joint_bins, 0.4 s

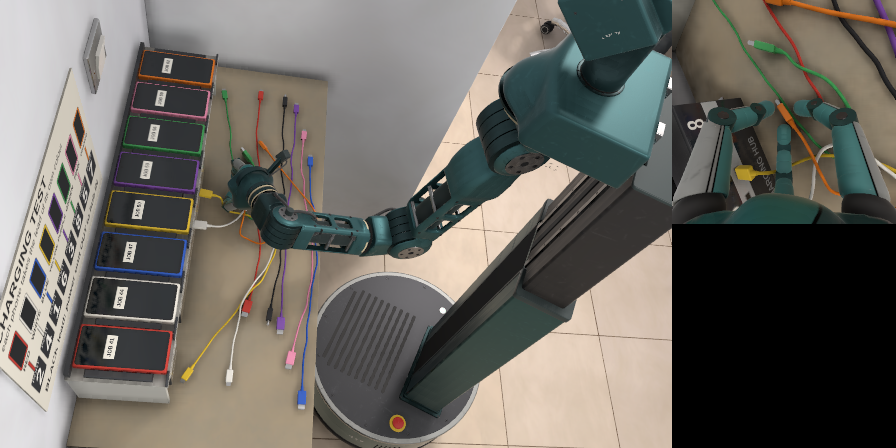R joints -34 10 100 -69 -79 -114, 520 75 23, 45 -35 -82, -64 51 -57, 28, tips 0 -22 152, 19 11 153, -19 11 152. Torso joints 663. Base. Camera 205 733 1228, 7 -49 -87, -89 -41 17

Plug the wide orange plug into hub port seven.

128 128 128 128 127 129 25 128 132 128 124 125 129 132 126 128 128 128 128 128
